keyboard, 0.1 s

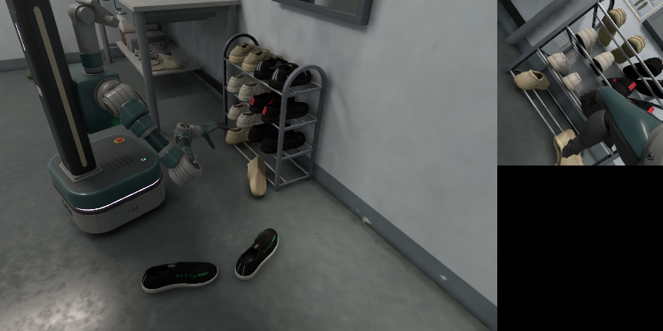R -132 842 1464, 57 78 25, 48 -56 68, 96, tips 15 -10 124, 21 104 125, 4 104 125, -13 105 122, -28 103 103. Base. Camera 1057, 1 57 82, 100 -2 0

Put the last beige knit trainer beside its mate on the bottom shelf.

> d16 f11 s15 i2 e5 j2
